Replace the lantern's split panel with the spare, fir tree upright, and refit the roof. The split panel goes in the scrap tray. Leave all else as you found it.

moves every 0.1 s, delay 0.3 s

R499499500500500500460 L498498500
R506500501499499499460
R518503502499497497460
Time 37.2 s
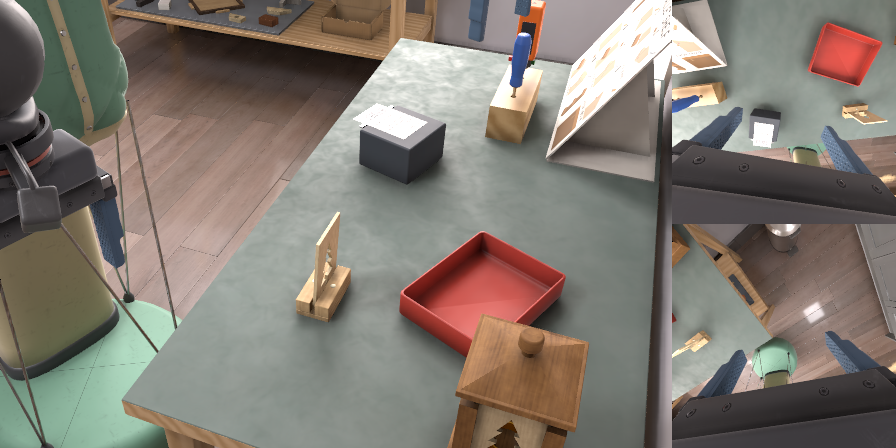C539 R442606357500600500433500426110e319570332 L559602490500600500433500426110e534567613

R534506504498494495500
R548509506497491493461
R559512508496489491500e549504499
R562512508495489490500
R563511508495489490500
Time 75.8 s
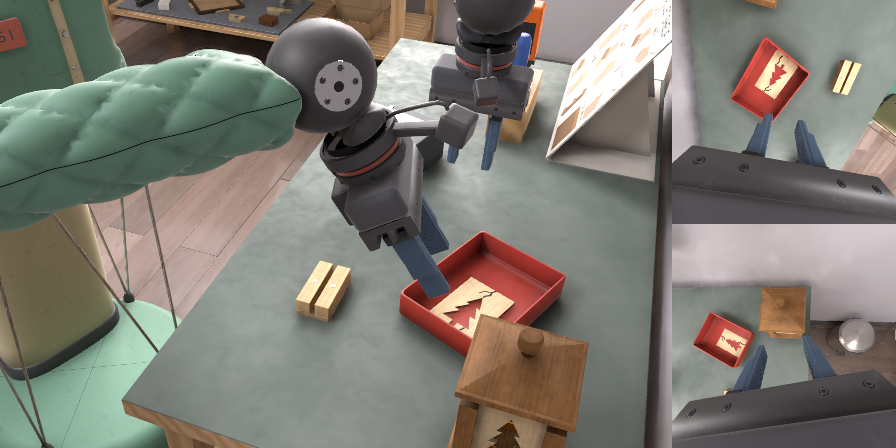C539 R525612372550587494488500401050e377576338 L544626439500600500407500537033e547569565

hold
hold
hold
hold
hold
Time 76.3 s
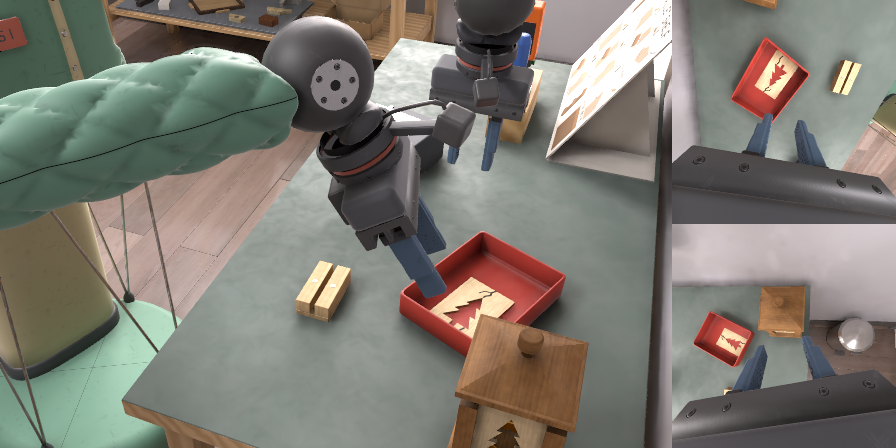C539 R525612372549587494489500401050e377576338 L544626438500600500407500537033e547568565

hold
hold
hold
hold
hold
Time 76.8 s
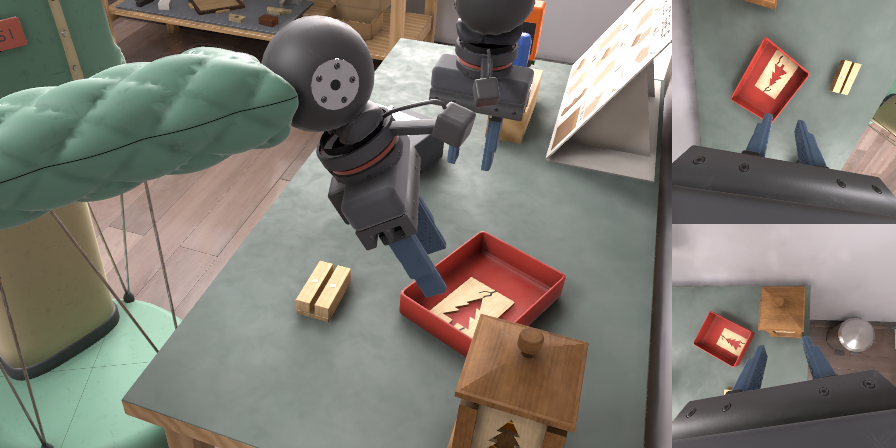C539 R525612372549587494489500401050e377576338 L544626438500600500407500537033e547568565

done
